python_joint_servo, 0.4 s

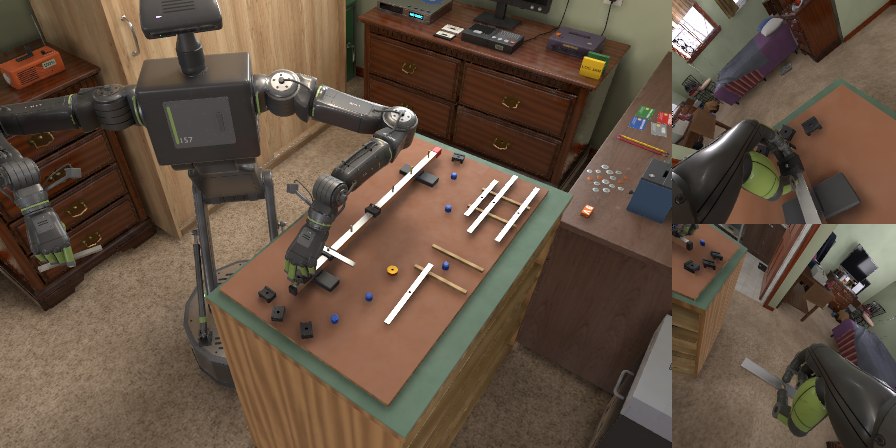R joints 90 88 -87 126 82 -57 16, 403 -312 1011, 0 0 -100, 91 42 0, 3, tips 17 33 106, 18 58 108, 6 45 63, -10 43 55, -22 42 51. L joints 65 67 -72 115 77 -53 4, 451 222 938, 0 0 -100, -72 69 0, 26, tips 15 -24 125, 24 -65 126, 6 -66 126, -10 -42 56, -22 -41 51. Torso joints 435. Base. Camera 1304 229 1926, -71 7 -70, 12 99 -3
right.servo_j([1.573, 1.531, -1.522, 2.202, 1.433, -0.987, 0.281])
right.gripper.move(0.003)
right.move_thumb(0.017, 0.033, 0.106)
right.move_index(0.018, 0.058, 0.108)
right.move_middle(0.006, 0.045, 0.063)
right.move_ring(-0.010, 0.043, 0.055)
right.move_little(-0.022, 0.042, 0.051)
left.servo_j([1.132, 1.174, -1.250, 2.015, 1.343, -0.919, 0.062])
left.gripper.move(0.026)
left.move_thumb(0.015, -0.024, 0.125)
left.move_index(0.024, -0.065, 0.126)
left.move_middle(0.006, -0.066, 0.126)
left.move_ring(-0.010, -0.042, 0.056)
left.move_little(-0.022, -0.041, 0.051)
torso.move(0.435)
base.move(0.000, 0.000, 0.000)

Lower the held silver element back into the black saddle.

right.gripper.move(0.000)
right.move_thumb(0.016, 0.036, 0.104)
right.move_index(0.019, 0.052, 0.104)
left.servo_j([1.202, 1.181, -1.197, 2.035, 1.417, -1.014, 0.068])
left.gripper.move(0.039)
left.move_thumb(0.015, -0.020, 0.125)
left.move_index(0.024, -0.074, 0.126)
left.move_middle(0.006, -0.074, 0.126)
left.move_ring(-0.010, -0.041, 0.062)
left.move_little(-0.022, -0.041, 0.054)
